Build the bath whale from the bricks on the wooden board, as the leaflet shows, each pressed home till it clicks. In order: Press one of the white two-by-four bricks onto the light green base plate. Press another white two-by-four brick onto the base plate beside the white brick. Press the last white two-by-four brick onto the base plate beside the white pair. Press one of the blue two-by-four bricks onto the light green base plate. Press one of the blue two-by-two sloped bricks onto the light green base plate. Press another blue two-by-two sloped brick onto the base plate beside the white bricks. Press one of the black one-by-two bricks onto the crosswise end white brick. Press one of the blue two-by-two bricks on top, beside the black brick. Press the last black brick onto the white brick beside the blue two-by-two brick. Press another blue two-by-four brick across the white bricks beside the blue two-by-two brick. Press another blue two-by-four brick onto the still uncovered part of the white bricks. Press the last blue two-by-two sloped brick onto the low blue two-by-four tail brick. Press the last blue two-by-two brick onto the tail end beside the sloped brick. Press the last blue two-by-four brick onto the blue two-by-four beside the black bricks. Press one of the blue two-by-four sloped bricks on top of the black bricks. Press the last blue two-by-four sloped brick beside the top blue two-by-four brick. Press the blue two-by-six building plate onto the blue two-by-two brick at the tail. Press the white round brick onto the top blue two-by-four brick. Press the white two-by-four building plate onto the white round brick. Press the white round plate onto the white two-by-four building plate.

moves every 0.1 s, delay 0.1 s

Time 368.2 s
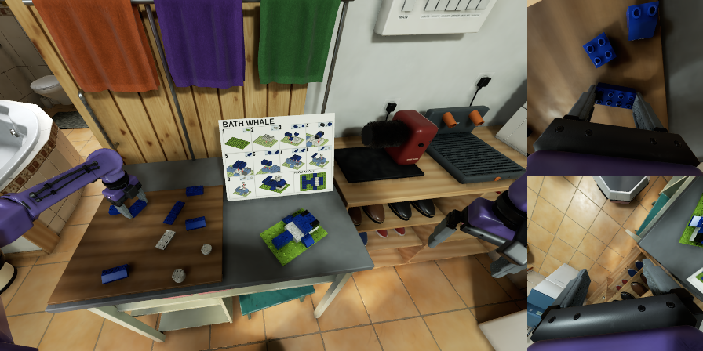C545 R596609293500600500418500557094e631585223 L382660363500600500537500593063e378583282

L500500500500500500490
L500500500500500500490
L500500500500500500490
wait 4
L500491500
L501481500
L506471499
L513467497500499500500
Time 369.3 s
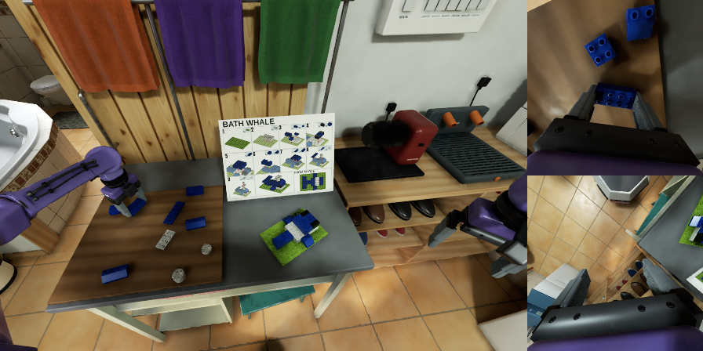C545 R596609293500600500418500557094e631585223 L383657363500600500537500593063e378582281

L529471495500498500500e496492495
L544476493499496500500e498494496
L558484490499494500500
L566489489499492500500
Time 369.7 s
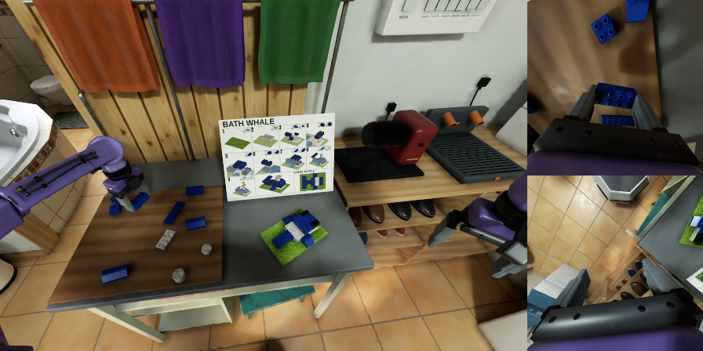C545 R596609293500600500418500557094e631585223 L392648361500600500534500594063e377579279

L570493488500490500500
L571495488500488500500
L571496488500486499500
L570497487499484499500e516494518
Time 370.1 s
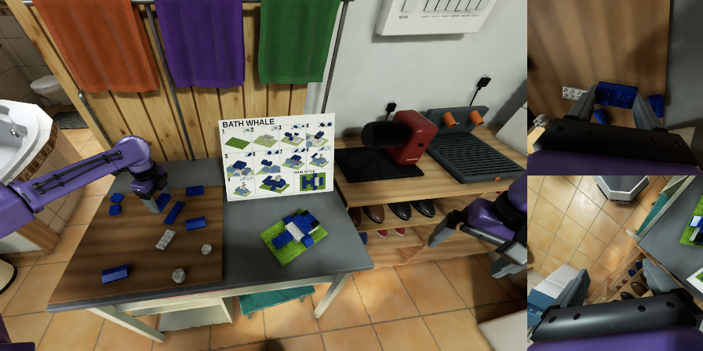C545 R596609293500600500418500557094e631585223 L417645357499600500521500598063e380576283

L570496488500482499500e519493520
L571496487500481500500e523492522
L571496488500481500500e527490524
L571496487500481500500e531489525
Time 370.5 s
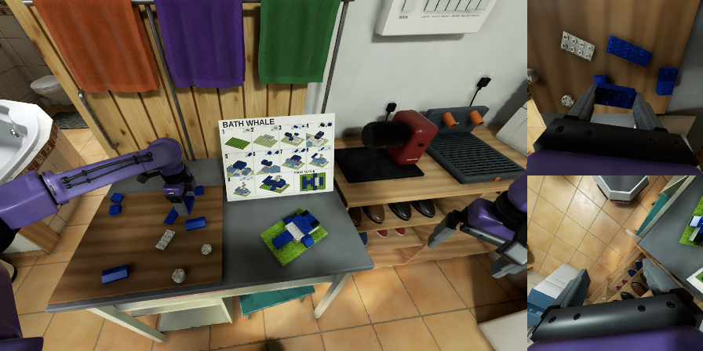C545 R596609293500600500418500557094e631585223 L438644353500600500503500600063e385574288

L570496488500481500500e534489525
L570496488500480499500e538489525
L570496488500480499500e541490524
L571496488500480499500
